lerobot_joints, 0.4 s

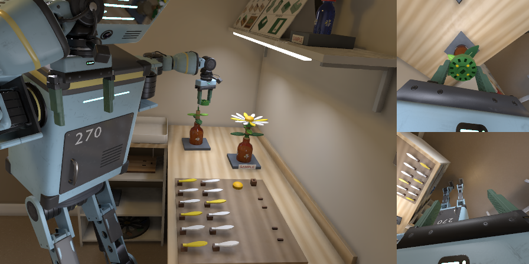R joints 129 46 -65 118 128 -116 85, 303 -206 519, 0 0 -100, 0 -100 0, 110. L joints 100 130 -87 72 94 -90 -75, -28 801 277, -1 -1 -100, -28 -96 1, 58. Torso joints 484. Base. Camera 828 -592 733, -50 79 -36, 83 56 7
{"right_j1.pos": 128.7, "right_j2.pos": 45.8, "right_j3.pos": -65.0, "right_j4.pos": 118.5, "right_j5.pos": 127.6, "right_j6.pos": -115.8, "right_j7.pos": 85.3, "right_grip.pos": 100, "left_j1.pos": 99.5, "left_j2.pos": 130.5, "left_j3.pos": -87.5, "left_j4.pos": 72.0, "left_j5.pos": 93.8, "left_j6.pos": -90.1, "left_j7.pos": -75.0, "left_grip.pos": 53, "t1.pos": 484.4, "forward.pos": 0.0, "left.pos": 0.0, "turn_left.pos": 0.0}

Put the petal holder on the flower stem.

{"right_j1.pos": 128.7, "right_j2.pos": 45.8, "right_j3.pos": -65.0, "right_j4.pos": 118.5, "right_j5.pos": 127.6, "right_j6.pos": -115.8, "right_j7.pos": 85.3, "right_grip.pos": 100, "left_j1.pos": 100.4, "left_j2.pos": 131.7, "left_j3.pos": -89.2, "left_j4.pos": 69.3, "left_j5.pos": 93.7, "left_j6.pos": -89.1, "left_j7.pos": -79.0, "left_grip.pos": 43, "t1.pos": 484.4, "forward.pos": 0.0, "left.pos": 0.0, "turn_left.pos": 0.0}
